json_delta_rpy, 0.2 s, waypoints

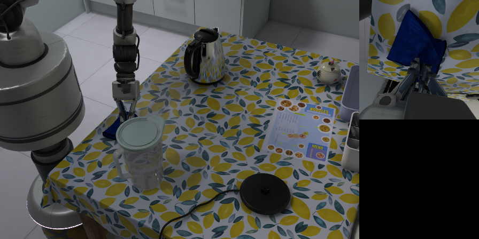R 240 -238 35, -32 -41 -86, 78 -62 0, 5. Camera -107 -1174 949, 38 63 -68, 83 -56 -6

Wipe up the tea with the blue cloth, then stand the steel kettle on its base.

{"arm": {"position": {"x": 16.9, "y": 15.4, "z": 32.2}, "rotation": {"roll": -0.2, "pitch": 0.4, "yaw": 0.6}, "grip": 0.00}}
